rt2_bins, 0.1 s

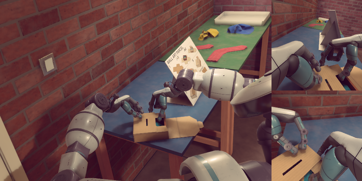R 859 136 53, -20 44 -88, 96 29 -7, 39, tips 21 18 153, 22 101 155, 9 55 80. L 864 218 77, -19 -64 -75, -93 35 -6, 7, tips 21 -43 153, 30 -73 154, 6 -69 152. Base. Camera -301 391 847, 87 -13 -47, -22 -97 -13

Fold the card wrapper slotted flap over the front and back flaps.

0 130 127 131 128 128 128 128 128 125 128 128 131 128 128 128 128 128 128 128 128 128 128 222 128 128 128 128 128 128 128 128 128 128 128 128
